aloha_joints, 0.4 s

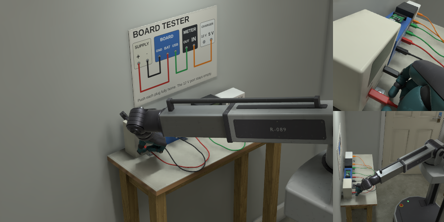R joints -23 80 196 -37 -80 129, 742 170 34, 35 9 -93, -3 -99 -11, 3, tips 18 31 104, 18 64 105, 7 35 84, -9 31 77, -18 31 68. Torso joints 699. Base. Camera -550 1185 1041, 67 -58 -46, -67 -74 -4
[-0.405, 1.390, 0.196, -0.638, -1.389, 2.257, 0.03, 0.018, 0.031, 0.104, 0.018, 0.064, 0.105, 0.007, 0.035, 0.084, -0.009, 0.031, 0.077, -0.018, 0.031, 0.068, 0.699, 0.000, 0.000, 0.000]

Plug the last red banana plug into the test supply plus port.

[-0.410, 1.388, 0.192, -0.638, -1.391, 2.262, 0.02, 0.018, 0.033, 0.104, 0.018, 0.064, 0.105, 0.007, 0.036, 0.087, -0.009, 0.031, 0.078, -0.018, 0.032, 0.071, 0.699, 0.000, 0.000, 0.000]
